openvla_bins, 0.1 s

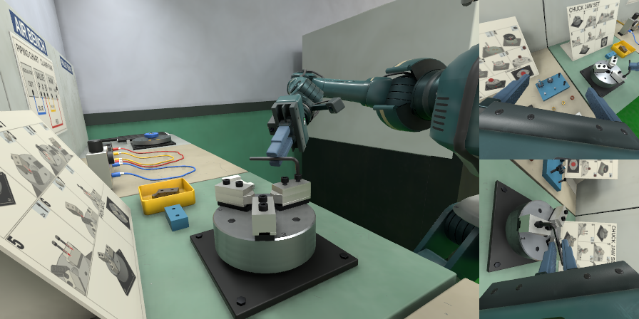R 65 -7 457, -43 68 -60, -31 -73 -60, 12. L 216 -84 55, -76 61 24, 21 -11 97, 110. Base. Camera 263, -6 -97 -24

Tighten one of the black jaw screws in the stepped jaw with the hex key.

129 126 129 128 128 128 29 128 128 128 128 128 128 255 128 128 128
